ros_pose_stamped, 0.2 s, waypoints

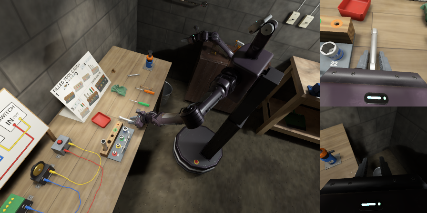R 643 -279 220, 83 3 -56, 3 -100 -1, 30. L 462 561 17, 71 28 -65, 37 -93 1, 28. Base. Camera -28 1031 1100, 31 -52 -79, -76 -64 13
right_pose: {position: {x: 0.6427, y: -0.2794, z: 0.2205}, orientation: {x: -0.884, y: -0.010, z: -0.467, w: 0.009}}
right_gripper: {position: 0.0300}
left_pose: {position: {x: 0.4622, y: 0.5612, z: 0.0171}, orientation: {x: -0.891, y: -0.173, z: -0.413, w: 0.077}}
left_gripper: {position: 0.0278}
base: {forward: 0.0000, left: 0.0000, turn_left: 0.000}

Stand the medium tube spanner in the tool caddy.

right_pose: {position: {x: 0.6426, y: -0.2793, z: 0.2205}, orientation: {x: -0.884, y: -0.010, z: -0.467, w: 0.009}}
left_pose: {position: {x: 0.4622, y: 0.5614, z: 0.0170}, orientation: {x: -0.890, y: -0.173, z: -0.414, w: 0.078}}
left_gripper: {position: 0.0000}
base: {forward: 0.0001, left: 0.0001, turn_left: 0.000}
